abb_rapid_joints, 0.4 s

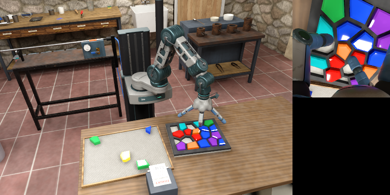R joints -33 0 15 122 0 42 61, 473 263 890, 0 0 -100, 88 -48 0, 46, tips 0 -33 157, 124 0 138, 0 32 157, -124 0 138. Torso joints 584. Base. Camera 1409 -202 1729, -82 14 -55, 20 98 -5
MoveAbsJ [-32.5,0.1,15.2,122.4,0.1,42.3,60.9], vmax, fine, tool0;
g_MoveTo 45.7;
Set_thumb [0.0,-32.7,157.2];
Set_index [123.7,0.0,138.4];
Set_middle [0.0,32.0,157.0];
Set_ring [-123.8,0.0,138.3];
Set_torso [583.9];
Set_base [0.0,0.0,0.0];

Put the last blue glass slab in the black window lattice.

MoveAbsJ [-21.6,-5.4,4.0,135.8,0.1,40.4,27.8], vmax, fine, tool0;
Set_thumb [0.0,-32.8,157.2];
Set_index [124.1,0.0,138.4];
Set_middle [0.0,32.2,156.9];
Set_ring [-123.7,0.0,138.4];
Set_base [0.2,0.0,0.0];
